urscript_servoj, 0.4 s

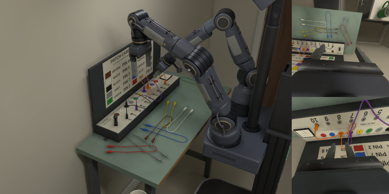R joints -39 39 -34 100 -20 18 29, 582 -132 170, 54 -2 -84, 4 100 -1, 32. L joints 15 17 34 63 -29 111 10, 434 282 433, -7 -1 -100, 1 100 -1, 100. Torso joints 518. Base. Camera -248 1397 1110, 43 -73 -53, -86 -51 0
servoj([-0.6774, 0.6808, -0.5965, 1.7523, -0.3411, 0.3212, 0.5127]) # right
rq_move(182) # right
servoj([0.2642, 0.2905, 0.5946, 1.1021, -0.4990, 1.9366, 0.1771]) # left
rq_move(23) # left
set_torso([0.518])
set_base([0.000, 0.000, 0.0000])

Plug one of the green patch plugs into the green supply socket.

servoj([-0.4572, 0.5624, -0.4417, 1.6297, -0.2035, 0.8523, 0.2828]) # right
servoj([0.2637, 0.2910, 0.5946, 1.1017, -0.4998, 1.9364, 0.1773]) # left
set_base([0.000, 0.000, -0.0002])
